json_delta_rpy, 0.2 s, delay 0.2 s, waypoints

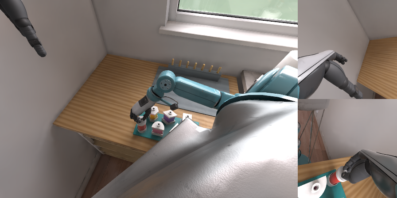R 315 -199 124, -2 4 -100, 36 93 3, 7, tips 15 37 124, 20 59 125, 5 59 125. L 472 -27 499, 0 0 -100, -100 0 0, 96, tips 15 12 123, 21 -106 124, 4 -106 125. Base. Head -40 54. Camera 81 -47 661, 45 -38 -81, -64 -77 0

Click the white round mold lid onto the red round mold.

{"right": {"position": {"x": 0.2, "y": 0.0, "z": -16.6}, "rotation": {"roll": -0.3, "pitch": -0.1, "yaw": -0.1}, "grip": 0.00, "thumb": {"thumb_x": 1.9, "thumb_y": 14.9, "thumb_z": -5.2}, "index": {"index_x": -0.6, "index_y": -11.0, "index_z": -4.0}, "middle": {"middle_x": 0.3, "middle_y": -4.9, "middle_z": -2.0}}, "left": {"position": {"x": -0.5, "y": -0.1, "z": 0.5}}, "base": {"forward": -0.4, "left": -0.3, "turn_left": 0.0}, "head": {"pan": 0.1, "tilt": -0.1}}
